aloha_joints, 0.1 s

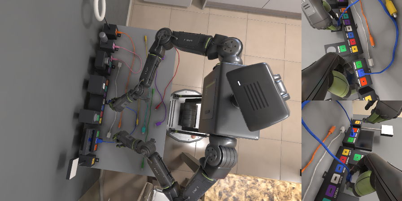R joints 66 18 -92 93 7 -49 10, 577 46 105, 79 -19 -59, 24 97 1, 7, tips 15 32 124, 15 63 125, 7 45 64, -10 43 57, -22 42 52. L joints 25 56 -46 121 6 -52 -7, 513 264 108, 65 47 -59, -58 82 2, 16, tips 15 -25 124, 15 -69 125, 6 -44 74, -10 -40 66, -21 -39 60. Torso joints 444. Base. Camera 340 145 1131, 2 -14 -99, -99 -15 1
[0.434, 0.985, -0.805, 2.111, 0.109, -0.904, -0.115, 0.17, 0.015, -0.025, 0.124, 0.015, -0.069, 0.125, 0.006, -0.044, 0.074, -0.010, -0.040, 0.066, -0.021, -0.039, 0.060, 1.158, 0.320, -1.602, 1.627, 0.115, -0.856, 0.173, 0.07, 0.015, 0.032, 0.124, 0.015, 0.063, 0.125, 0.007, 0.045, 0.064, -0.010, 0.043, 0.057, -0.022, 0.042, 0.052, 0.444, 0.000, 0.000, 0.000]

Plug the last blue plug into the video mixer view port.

[0.434, 0.985, -0.805, 2.111, 0.109, -0.904, -0.115, 0.16, 0.016, -0.025, 0.124, 0.016, -0.069, 0.126, 0.006, -0.044, 0.074, -0.010, -0.040, 0.065, -0.022, -0.039, 0.059, 1.174, 0.308, -1.639, 1.536, 0.162, -0.642, 0.102, 0.00, 0.017, 0.043, 0.121, 0.017, 0.052, 0.122, 0.006, 0.045, 0.063, -0.010, 0.042, 0.057, -0.021, 0.042, 0.052, 0.444, 0.000, 0.000, 0.000]
